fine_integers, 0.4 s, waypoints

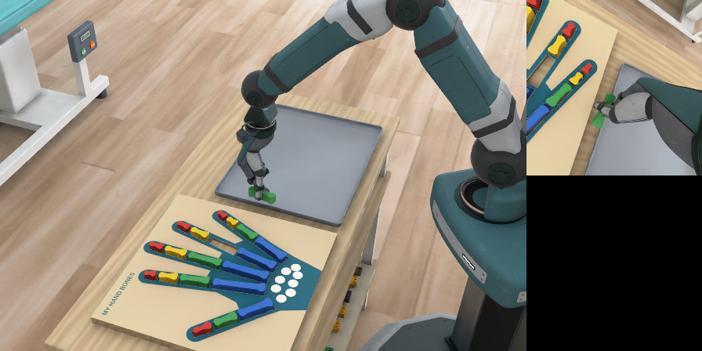R 444 -236 61, -32 51 -80, 42 -68 -60, 0, tips 47 46 119, 20 46 120, 5 41 64. Base. Camera 727 819 1001, -19 -75 -64, -97 25 0
44444,-23610,6100,-24133,-6878,2318,0,4666,4630,11871,2038,4594,11991,536,4058,6425,0,0,0

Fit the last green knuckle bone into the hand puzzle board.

52018,-17359,5662,-24134,-6946,2322,0,4472,4800,11880,2036,4527,11957,540,3990,6456,5,-5,-1
